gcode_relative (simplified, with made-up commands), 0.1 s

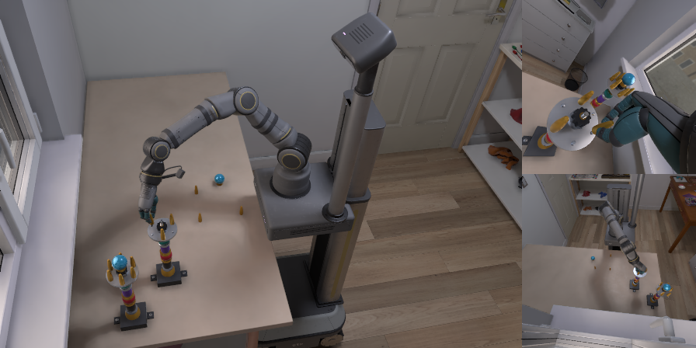R 552 189 294, 0 0 -100, 50 87 0, 2, tips 14 28 104, 14 48 105, 5 38 52. Base. Camera 467 1190 1453, -17 -69 -70, -98 19 5

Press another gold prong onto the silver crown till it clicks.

G91 G1 X0.0 Y0.0 Z0.0 A0.0 B0.0 C0.0 S0.0
